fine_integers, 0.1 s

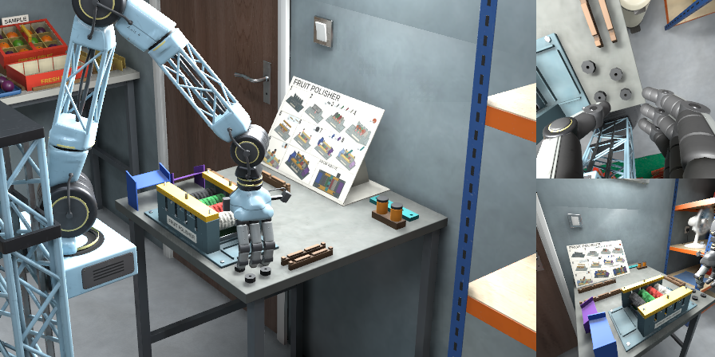R 385 -290 83, -1 1 -100, -37 -93 -1, 50, tips 0 -37 176, 30 35 178, 0 35 178, -30 35 178. Base. Camera -761 -1801 1104, 57 72 -40, 78 -62 0
38546,-29005,8253,-30761,5964,200,4960,0,-3747,17585,3034,3506,17754,0,3542,17788,-3035,3515,17779,0,0,0

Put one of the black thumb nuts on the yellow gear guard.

38497,-29091,5539,-30353,8228,122,4995,0,-3830,17581,3034,3510,17747,0,3566,17780,-3034,3539,17771,1,0,2
